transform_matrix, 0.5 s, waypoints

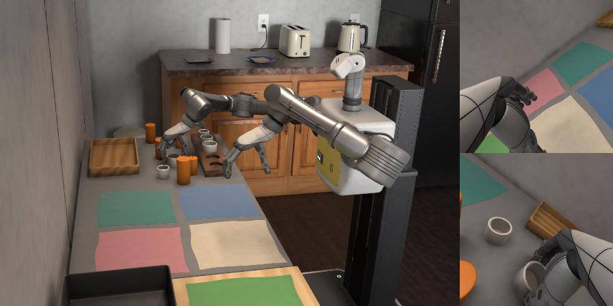R 644 -316 37, 0 0 -100, 100 -5 0, 48, tips 13 17 134, 26 81 135, 7 82 135, -11 44 64. L 493 260 223, 0 0 -100, -100 0 0, 104, tips 9 10 133, 25 -112 135, 7 -113 135, -11 -113 131. Base. Camera 862 1627 853, -21 -90 -38, -98 22 3
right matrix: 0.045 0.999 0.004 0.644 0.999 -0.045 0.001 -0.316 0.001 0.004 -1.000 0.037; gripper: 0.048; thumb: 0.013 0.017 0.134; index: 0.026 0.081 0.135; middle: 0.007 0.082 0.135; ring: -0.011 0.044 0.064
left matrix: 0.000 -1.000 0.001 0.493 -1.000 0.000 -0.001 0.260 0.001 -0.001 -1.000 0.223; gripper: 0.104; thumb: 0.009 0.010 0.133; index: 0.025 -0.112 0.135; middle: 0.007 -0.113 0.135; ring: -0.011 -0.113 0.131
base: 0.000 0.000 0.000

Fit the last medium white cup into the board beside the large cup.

right matrix: 0.045 0.999 0.003 0.644 0.999 -0.045 0.000 -0.316 0.001 0.003 -1.000 0.067; gripper: 0.033; thumb: 0.014 0.032 0.132; index: 0.025 0.073 0.134; middle: 0.007 0.074 0.134; ring: -0.011 0.046 0.061
left matrix: 0.000 -1.000 0.001 0.493 -1.000 0.000 -0.001 0.259 0.001 -0.001 -1.000 0.224
